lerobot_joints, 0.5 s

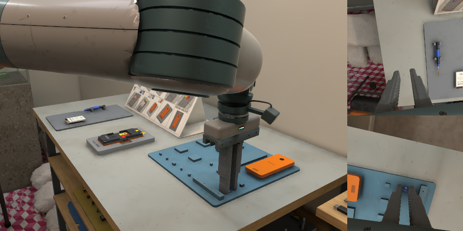R joints 58 93 -74 107 -94 74 -52, 410 -618 18, 0 0 -100, -92 39 0, 15. L joints 98 25 -97 71 98 -88 -159, 733 172 158, 0 -1 -100, -41 -91 1, 23. Torso joints 707. Base. Camera -183 -810 402, 82 47 -33, 50 -87 0
{"right_j1.pos": 57.6, "right_j2.pos": 92.5, "right_j3.pos": -73.9, "right_j4.pos": 106.8, "right_j5.pos": -93.6, "right_j6.pos": 73.8, "right_j7.pos": -51.9, "right_grip.pos": 12, "left_j1.pos": 97.6, "left_j2.pos": 25.0, "left_j3.pos": -96.9, "left_j4.pos": 70.7, "left_j5.pos": 97.9, "left_j6.pos": -88.4, "left_j7.pos": -159.2, "left_grip.pos": 18, "t1.pos": 707.2, "forward.pos": 0.0, "left.pos": 0.0, "turn_left.pos": 0.0}

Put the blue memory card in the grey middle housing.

{"right_j1.pos": 57.0, "right_j2.pos": 92.5, "right_j3.pos": -73.6, "right_j4.pos": 106.7, "right_j5.pos": -93.5, "right_j6.pos": 73.6, "right_j7.pos": -64.6, "right_grip.pos": 12, "left_j1.pos": 97.6, "left_j2.pos": 24.9, "left_j3.pos": -96.9, "left_j4.pos": 70.7, "left_j5.pos": 97.9, "left_j6.pos": -88.4, "left_j7.pos": -159.2, "left_grip.pos": 18, "t1.pos": 707.1, "forward.pos": 0.0, "left.pos": 0.0, "turn_left.pos": 0.0}
